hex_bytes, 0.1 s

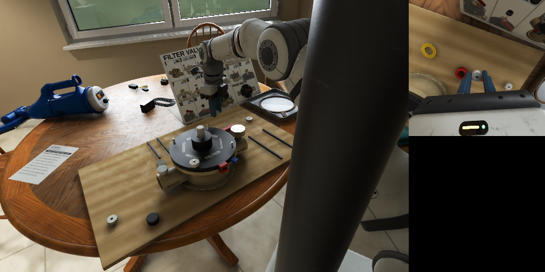R 1 439 783, -1 100 0, 58 0 81, 25. Base. Camera 529, -6 57 82, 100 10 0

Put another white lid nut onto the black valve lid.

7E87BE7B380180471EDFF800800800
